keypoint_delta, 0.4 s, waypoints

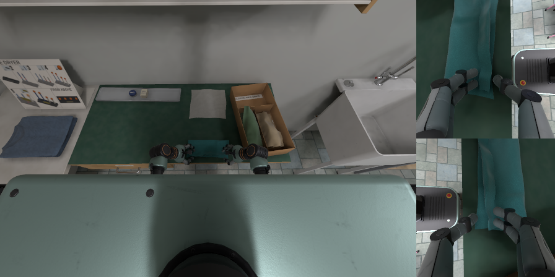R 101 774 243, -47 85 23, 0 -26 97, 27, tips 0 -23 146, 12 21 147, -12 21 147. L -95 774 246, 47 85 23, 0 26 -97, 26, tips 0 22 145, 12 -21 146, -12 -21 147. Base. Head 0 66. Camera 799, 0 91 41, 100 0 0

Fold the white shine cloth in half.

R500494466499502494499500503t500500500i500500500m500500500 L500494466499501498499502498t500500500i500500500m500499500 B500500500
